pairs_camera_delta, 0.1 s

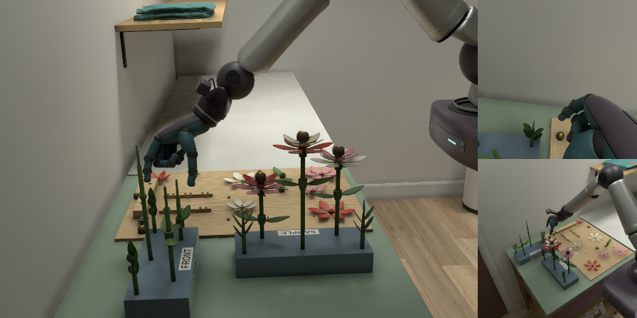R -140 38 1070, -10 99 -8, -96 -7 28, 54, tips 15 -1 124, 15 94 125, 6 44 74, -10 40 66, -22 39 60. Base. Camera 532, -4 -94 -33

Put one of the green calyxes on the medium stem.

position x=-37 y=+23 z=+47 rotation rx=+11.4 ry=+3.4 rz=-3.3 grip=-16 thumb thumb_x=+0 thumb_y=+12 thumb_z=-11 index index_x=+0 index_y=-14 index_z=-15 middle middle_x=+0 middle_y=+0 middle_z=+0 ring ring_x=+0 ring_y=+0 ring_z=-1 little little_x=+0 little_y=+0 little_z=+0
